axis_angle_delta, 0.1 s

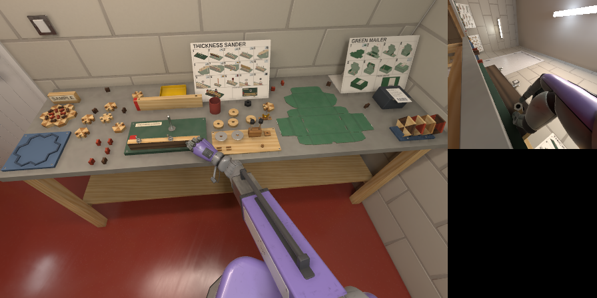R 522 529 45, 49 78 -40, -25 56 78, 9, tips 16 28 122, 15 68 123, 6 36 87, -8 31 78, -18 32 70. Base. Camera 26 197 781, 57 20 -80, 33 -94 0

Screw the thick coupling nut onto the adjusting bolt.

position: 0.2 0.2 -0.1; rotation: 0.97 -0.21 0.11 0.3; gripper: 0.7; thumb: -0.1 0.3 0.0; index: 0.0 -0.2 0.0; middle: 0.0 0.0 0.0; ring: 0.0 0.0 -0.1; little: 0.0 0.0 0.0
base: 0.0 0.0 0.0
